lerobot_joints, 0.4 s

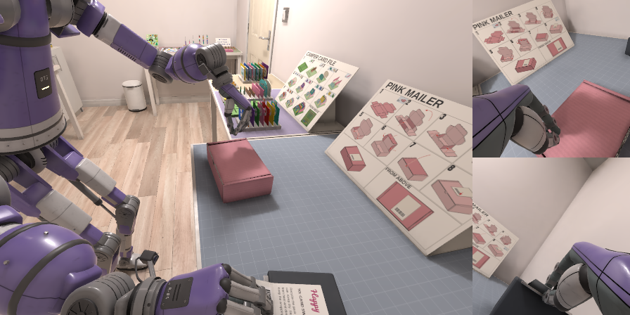R joints 30 27 11 66 -21 25 46, 595 -439 865, 87 -3 -50, 50 -1 87, 0, tips 15 40 124, 21 52 125, 4 53 124, -13 51 122. L joints 67 23 -47 96 38 -77 46, 549 26 902, -15 -24 -96, -98 14 12, 0, tips 15 -42 123, 21 -51 125, 4 -49 125, -13 -51 122. Torso joints 456. Base. Camera 551 -580 1214, 1 83 -56, 100 1 3
{"right_j1.pos": 29.7, "right_j2.pos": 27.1, "right_j3.pos": 10.8, "right_j4.pos": 65.7, "right_j5.pos": -21.3, "right_j6.pos": 25.3, "right_j7.pos": 46.0, "right_grip.pos": 0, "right_thumb_x.pos": 15.0, "right_thumb_y.pos": 40.2, "right_thumb_z.pos": 124.2, "right_index_x.pos": 20.6, "right_index_y.pos": 52.0, "right_index_z.pos": 125.3, "right_middle_x.pos": 3.9, "right_middle_y.pos": 53.0, "right_middle_z.pos": 124.3, "right_ring_x.pos": -12.8, "right_ring_y.pos": 51.3, "right_ring_z.pos": 121.9, "left_j1.pos": 66.8, "left_j2.pos": 23.3, "left_j3.pos": -47.0, "left_j4.pos": 95.6, "left_j5.pos": 37.6, "left_j6.pos": -77.3, "left_j7.pos": 45.8, "left_grip.pos": 0, "left_thumb_x.pos": 14.7, "left_thumb_y.pos": -41.6, "left_thumb_z.pos": 123.5, "left_index_x.pos": 21.3, "left_index_y.pos": -51.4, "left_index_z.pos": 125.4, "left_middle_x.pos": 3.9, "left_middle_y.pos": -49.0, "left_middle_z.pos": 124.8, "left_ring_x.pos": -12.6, "left_ring_y.pos": -50.9, "left_ring_z.pos": 121.8, "t1.pos": 455.6, "forward.pos": 0.0, "left.pos": 0.0, "turn_left.pos": 0.0}

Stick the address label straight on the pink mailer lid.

{"right_j1.pos": 29.5, "right_j2.pos": 27.3, "right_j3.pos": 10.7, "right_j4.pos": 66.3, "right_j5.pos": -21.2, "right_j6.pos": 24.9, "right_j7.pos": 46.4, "right_grip.pos": 0, "right_thumb_x.pos": 16.1, "right_thumb_y.pos": 53.7, "right_thumb_z.pos": 119.7, "right_index_x.pos": 20.6, "right_index_y.pos": 45.0, "right_index_z.pos": 123.3, "right_middle_x.pos": 4.0, "right_middle_y.pos": 51.7, "right_middle_z.pos": 123.7, "right_ring_x.pos": -11.9, "right_ring_y.pos": 48.1, "right_ring_z.pos": 121.2, "left_j1.pos": 66.8, "left_j2.pos": 23.3, "left_j3.pos": -47.0, "left_j4.pos": 95.6, "left_j5.pos": 37.6, "left_j6.pos": -77.3, "left_j7.pos": 45.8, "left_grip.pos": 0, "left_thumb_x.pos": 15.0, "left_thumb_y.pos": -44.9, "left_thumb_z.pos": 122.3, "left_index_x.pos": 20.8, "left_index_y.pos": -48.4, "left_index_z.pos": 124.4, "left_middle_x.pos": 3.9, "left_middle_y.pos": -48.6, "left_middle_z.pos": 124.6, "left_ring_x.pos": -12.6, "left_ring_y.pos": -51.2, "left_ring_z.pos": 121.7, "t1.pos": 455.6, "forward.pos": -0.1, "left.pos": 0.0, "turn_left.pos": 0.0}
